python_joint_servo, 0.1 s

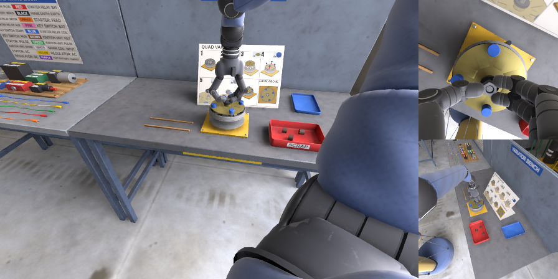R joints -9 134 -3 114 -56 32 -114, 586 -605 114, 1 0 -100, -49 -87 -1, 12, tips 0 -18 157, 15 17 160, -15 16 159. Torso joints 536. Base. Head -43 39. Camera 116 -67 483, 57 -53 -63, -68 -73 0
arm.servo_j([-0.164, 2.341, -0.061, 1.988, -0.973, 0.563, -1.992])
arm.gripper.move(0.012)
arm.move_thumb(0.000, -0.018, 0.157)
arm.move_index(0.015, 0.017, 0.160)
arm.move_middle(-0.015, 0.016, 0.159)
torso.move(0.536)
base.move(0.000, 0.000, 0.000)
head.move(-0.748, 0.677)

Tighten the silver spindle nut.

arm.servo_j([-0.167, 2.307, -0.023, 1.982, -1.028, 0.549, -1.602])
arm.gripper.move(0.000)
arm.move_thumb(0.000, -0.010, 0.153)
arm.move_index(0.015, 0.008, 0.156)
arm.move_middle(-0.015, 0.008, 0.156)
